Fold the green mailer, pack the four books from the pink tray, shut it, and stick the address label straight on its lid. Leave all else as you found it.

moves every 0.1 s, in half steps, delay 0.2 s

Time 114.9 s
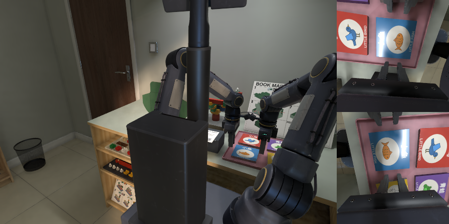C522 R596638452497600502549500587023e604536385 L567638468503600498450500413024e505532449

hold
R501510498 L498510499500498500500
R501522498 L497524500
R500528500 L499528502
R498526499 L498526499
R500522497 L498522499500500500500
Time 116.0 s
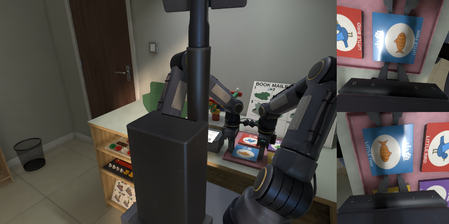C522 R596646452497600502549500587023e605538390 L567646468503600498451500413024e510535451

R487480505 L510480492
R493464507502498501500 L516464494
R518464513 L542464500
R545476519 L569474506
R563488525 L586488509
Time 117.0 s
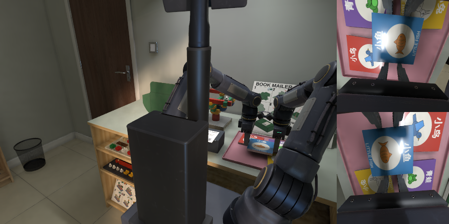C522 R617639458499600500548500587023e610541389 L589640473501600499452500412024e522542451

R563496525503498502500 L586496509
R560498522 L582496508
R545498519502498504500 L568496504
R526498516 L549496500498498496500
R505496511 L527496497
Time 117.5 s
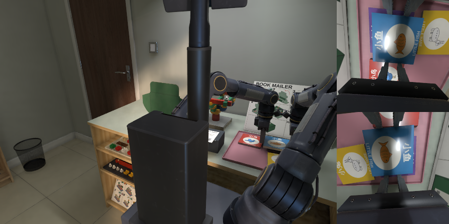C522 R638640463499600501548500588023e617549393 L610640478501600499452500412024e537556453

L515496493
L507494493499500494500
hold
R484498506 L507496493
R484504506 L506502492
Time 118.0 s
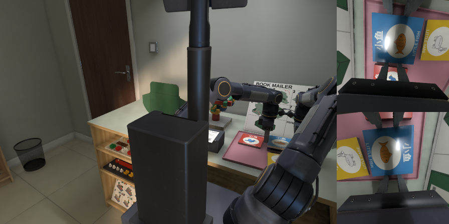C522 R642640464499600501548500588023e619552394 L614640479501600499453500412024e542562452

R482510505 L506508492
R484512506 L506510492
R484508506 L507508493
R491504503 L501502496
R496500499 L497498498
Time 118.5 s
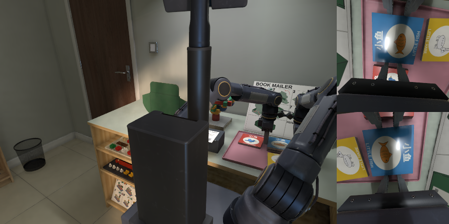C522 R642642463499600501548500588023e619552394 L613642479501600499453500412024e542562453

R502496497 L492496501
R506492495 L487492505
R505478493 L487476501
R495466489 L490464490
R474470467500498500500 L477470462500498500500
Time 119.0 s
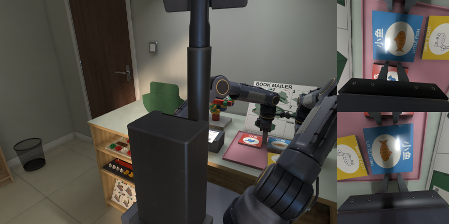C522 R643640463497600501547500588023e620552393 L612640480503600498453500412024e539559453

R456482445500494500500 L462484435500496500500
R446490431500494500500 L453492421500494500500
R442494426500494500500 L449496416500494500500e466442462
R445498428500494500500 L451496420500494500500e469450461
R449500433500494500500 L453498424500494500500e471460465
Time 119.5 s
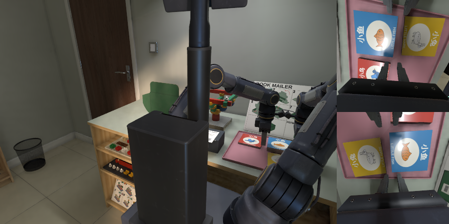C522 R634636450497600502544500590023e617543383 L604636465503600499456500410024e533548448

R461504451 L466504444
R473506469499498502500 L477508462497498500500
R488506486 L488506482497498500500
R495502497500498500500
hold
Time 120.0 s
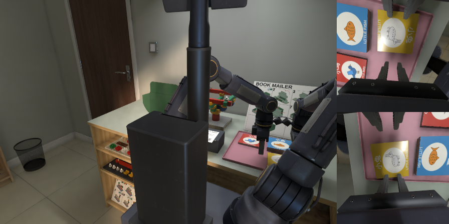C522 R623637437497600502541500591023e612536372 L594638449503600498460500409024e526538440

hold
hold
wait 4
R497510498 L497512500
R497522498500502500500 L496524502501500498500
R497526500 L497528500
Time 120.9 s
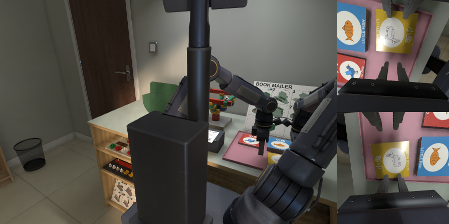C522 R623638437497600502540500592023e612536372 L594638449503600498459499409024e526538440

R497522500 L496524499
R498516499 L497520500
R497510500 L498516499
R488508504 L498508499
R476508510
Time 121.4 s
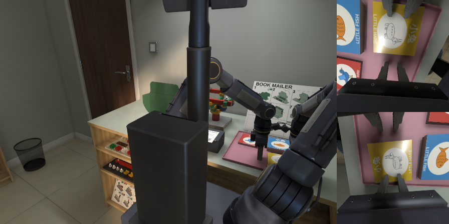C522 R623643437497600501541500591023e613537374 L594645450504600499459500409024e529541441

R463508515
R468506512
R473498508
R489490502
R514486490 L498498499
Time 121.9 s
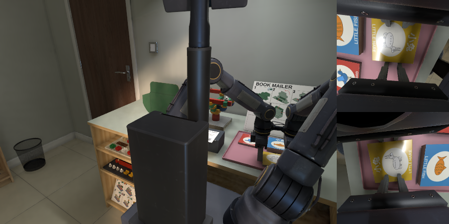C522 R617643439497600501541500591023e612537377 L594646450504600499459500409024e529541441

R533488484
R536494484
R527500485
R516508491
R504516498
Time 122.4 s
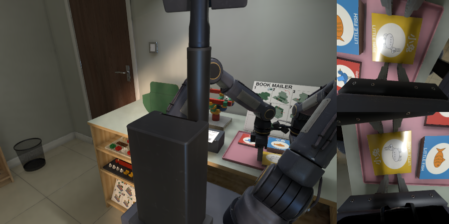C522 R624642436497600502541500591023e613537374 L594646450504600499459500409024e529541441

R497516500
R496512499
R492506501 L498498499
R488502504 L502498497
R487500505 L505500496
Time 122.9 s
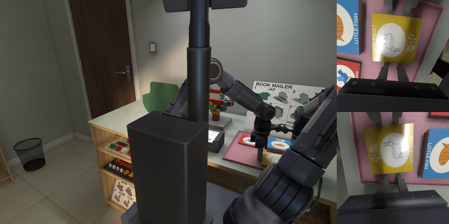C522 R625645436497600501541500591023e614538374 L594646450504600499459500409024e529541441

R487494505 L508496496
R485474504 L509474494
R489454509 L513452499
R504452529500502503500 L527450521500502497500
R518466554500504503500 L543462547500504497500
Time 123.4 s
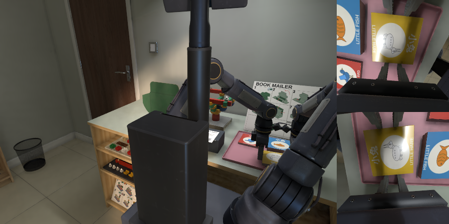C522 R624642436498600501541500591023e613537374 L594643450502600499459500409023e529541441

R532482573502504504500 L556480566498506496500
R536494581502504504500 L561492574499506494500
R538498582502506504500 L562496575499506494500
R534498577503506502500 L559496573499506494500
R525498566503504502500 L550496557499504494500
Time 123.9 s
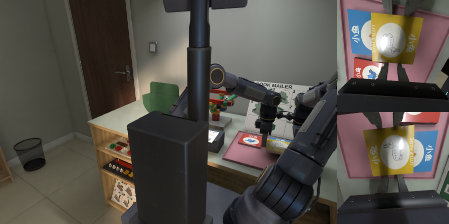C522 R634636452498600500545501589023e615542382 L605637466501600499456500410024e533547446

R512498545502502504500 L535498537499504494500
R499498526 L521496515499502494500
R491498513503500502500 L512496501
hold
hold
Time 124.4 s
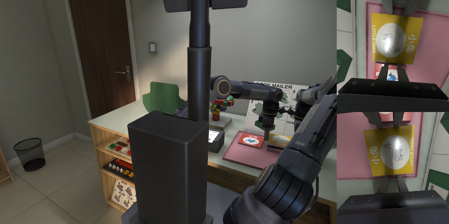C522 R642637463498600501548500588023e618551393 L613637479501600499453500412024e541560452

R485502504 L506504492
R483510503 L504510491
R485510504 L506510492
R487508505 L505506493
R492504501 L501504496
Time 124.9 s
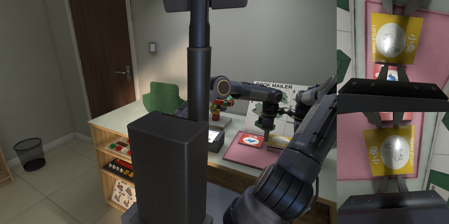C522 R642638463498600501548500588023e618551393 L613639479501600499453500412024e541560452

R497500498 L494500498
R503498495 L492496501
R506492495 L487492505
R501474498 L489478505
R489462505500502500506 L488466504
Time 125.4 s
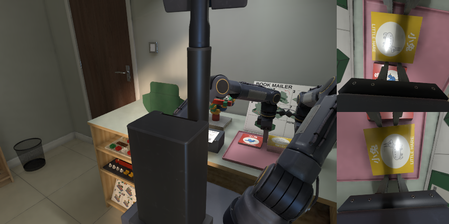C522 R642639463497600502548500588023e619551393 L612639479503600499453500412024e540559453

R460470523 L465472505500502500500
R428486540500504500511 L439482511500504500500
R410496552 L421490516500504500500
R409498554500504500516 L415496517500504500500
R410498552500506500500 L413498517500504500500
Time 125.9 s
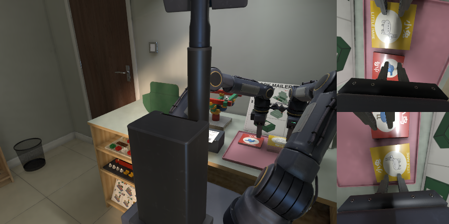C522 R632633469497600502550500587029e616549395 L602633481503600499451500413024e533552454

R409500551500506500504 L411496516500504500500
R414502550 L416496515500504500500
R427504542500502500500 L428500513499504502500
R453516526 L447504509499504502500
R478524511502502501500 L465508505
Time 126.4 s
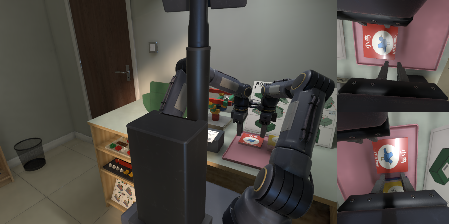C522 R608634483497600501553500585043e606551407 L580633486504600499448501415024e515541456

R496516502 L484506501
hold
R500498497
hold
hold
hold
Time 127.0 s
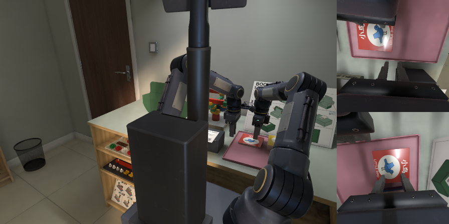C522 R604638486497600502554500584043e603553411 L573635487503600498447500415024e509539457

hold
L500498497
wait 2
R498510499
R498522499
R500524497
R500520497
R500518497
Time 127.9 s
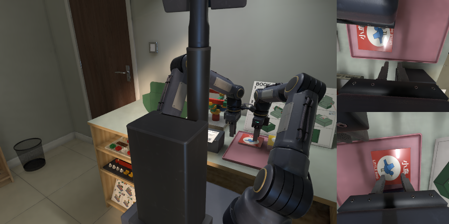C522 R604641486497600502554500584043e604554411 L573635487503600498447500415024e510539457

R498514496 L498500496
R488508479 L488500479e496488488
R475508458498500499500 L476498461
R469508449 L473498452
R468508448 L472498453
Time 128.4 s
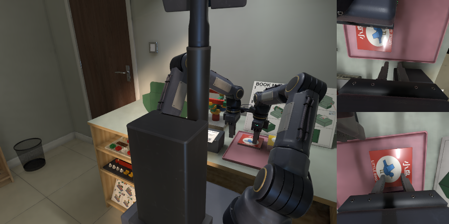C522 R602643483497600502554500584043e604553411 L572635484503600498447500415024e509538456

R469508447 L472498453
R469508447 L472498453
R467508446 L471498451
R469506449 L474498457
R481496465 L484498474
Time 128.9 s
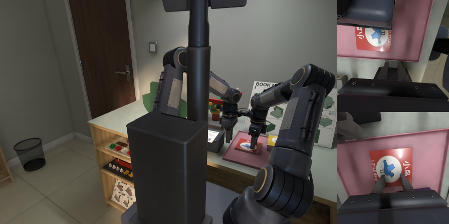C522 R594643470498600502554499584042e602544402 L563635470503600498447500415024e501531449

R491486484
R497486498
L498500499
hold
R500498497
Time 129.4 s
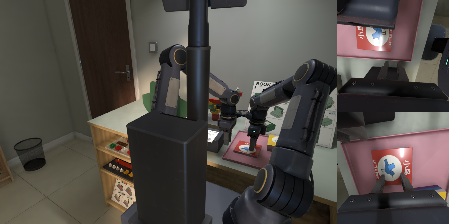C522 R591642466497600501554500584043e601541399 L561635467503600498447500415024e499530447

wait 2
R498482499 L509494509
R501466498500500500492 L521490519
R517460490 L534492531
R534466480500500500481 L543498540
R545484473 L541506539
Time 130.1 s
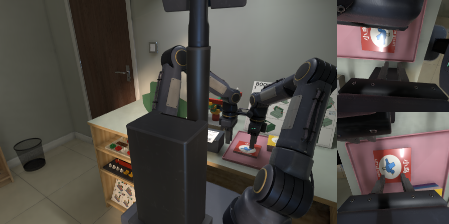C522 R593636465497600501554500584043e601539396 L565633471503600498447500415024e503531449

R547502472 L533512533
R531516480 L519516518
R510520492 L505518503
R498512499
R498504499 L498502499
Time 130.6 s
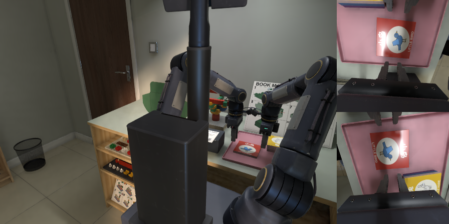C522 R602637460497600501554500584024e605539391 L573637478503600498447500415024e510537454

R498500499
hold
R498500499 L498502499
R498512499 L500512500500502500500
R498524499502502501500 L500522500
R498528499 L500526500
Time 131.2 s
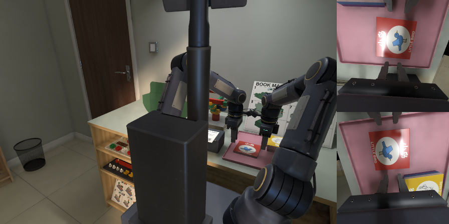C522 R602638460497600501554500584024e605539392 L573638478503600498446500416024e511537454

R500524497 L498526499
R500520497 L497522498
R500516500 L498516499
R493508503 L502508497
R488500506 L507502493
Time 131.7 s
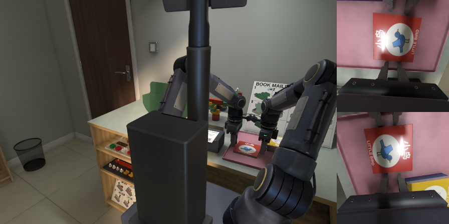C522 R602644460497600502554500584024e606541394 L573645479503600498446500416024e513539456

R485498507 L509498491501502498500
R487494505 L510494492
R487474505 L510474492
R490452508 L513452492
R506440509503498502500 L528438491500500497500
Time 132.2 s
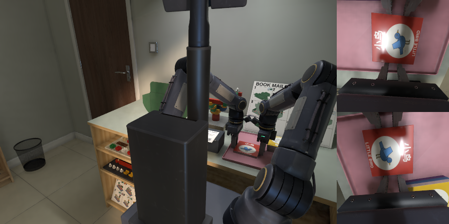C522 R601646460498600501555500584024e605542396 L574646478502600499446500416023e514540456

R528442509503496502500 L548440490498498496500
R556462510503496502500 L576462489498496496500
R574486513502496504500 L593486492498496496500
R584498512502494504500 L603498492498496496500
R584498512503494502500 L603498492498496496500
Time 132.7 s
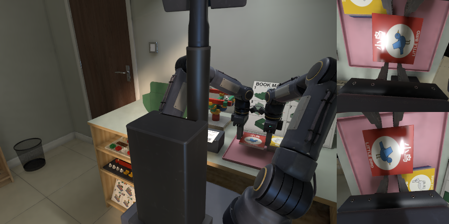C522 R609633461499600501553500585024e607539391 L582633478501600500447500415024e516539453

R582496511503494502500 L602496490499496494500
R577496512 L597498490497496493500
R558498511502496504500 L579498492
R538498509 L558498490498498496500
R511498508503498502500 L534496490
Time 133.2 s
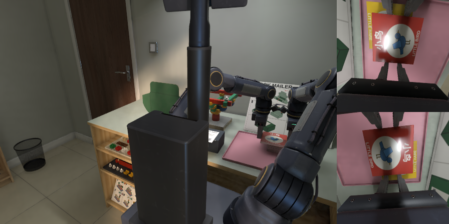C522 R637634463498600500549500587024e616548393 L609634479501600499451500413024e538556452

R493496507
hold
hold
R484504506 L507504490
R483510507 L506510492
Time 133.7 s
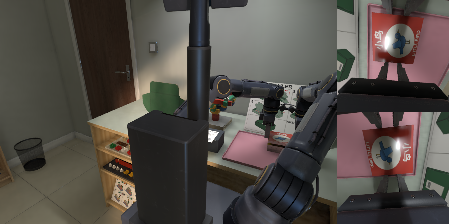C522 R642634463499600501548500588024e617549393 L614634479501600500452500412024e541560452

R483512507 L506510492
R485508507 L506506492
R491504503 L502502494
R497502498 L496502495497500493500
R499506492503498507500 L490506493496500492500
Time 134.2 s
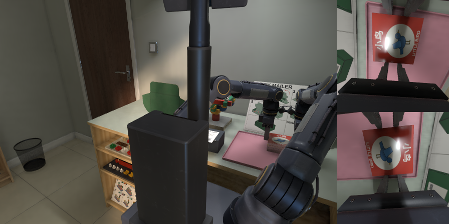C522 R642636463499600501548500588024e618550393 L613636479501600500452500412024e541560452

R500510486504500508500 L485512490496500492500
R499520487504500505500 L489520492
R497530493 L495530497
R498534499 L499534502
R497530500 L500530500
